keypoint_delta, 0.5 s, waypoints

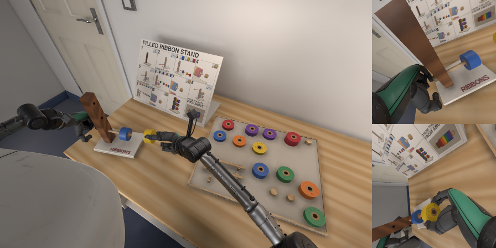R -146 513 429, -96 12 24, 25 71 66, 44, tips 15 17 124, 24 75 125, 6 76 125, -10 43 56, -22 41 51. L -386 533 467, 17 98 -3, -24 1 -97, 18, tips 16 -24 106, 17 -70 107, 6 -43 74, -10 -40 66, -21 -39 59. Base. Camera 601, -3 72 69, 100 4 0

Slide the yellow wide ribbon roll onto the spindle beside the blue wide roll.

R454527514505483506490462490t501518497i499491498m500491498r500500500l501500500 L500500500t500500500i500500501m500500500r500500500l500500500 B500500500
